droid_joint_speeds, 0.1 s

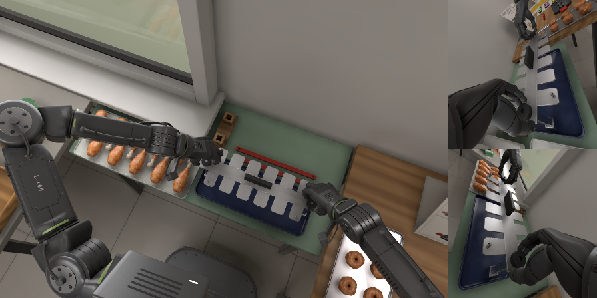R joints 116 73 -124 127 88 -41 3, 433 -212 927, 0 -1 -100, 65 76 -1, 35, tips 13 15 104, 20 63 105, 5 63 105, -8 34 52, -18 34 47. L joints 120 50 -131 128 79 -31 25, 430 106 926, 0 2 -100, -56 83 2, 36, tips 13 -15 104, 20 -64 106, 6 -63 105, -8 -34 54, -18 -33 49. Torso joints 672. Base. Camera 172 -74 1839, 32 15 -93, 39 -92 -2

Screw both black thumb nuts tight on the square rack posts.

[-0.44, -0.33, 0.45, -0.73, 1.55, -0.81, -2.68, 0.56, 0.000, 0.000, 0.000, 0.000, 0.000, 0.000, 0.000, 0.000, 0.000, 0.000, 0.001, 0.010, 0.000, 0.000, 0.000, -0.39, -0.27, 0.50, 0.33, -0.96, -1.54, 2.50, 0.55, 0.000, 0.000, 0.000, 0.000, 0.000, 0.000, 0.000, 0.000, 0.000, 0.000, 0.000, 0.000, 0.000, 0.000, 0.000, 0.001, 0.000, 0.000, 0.00]
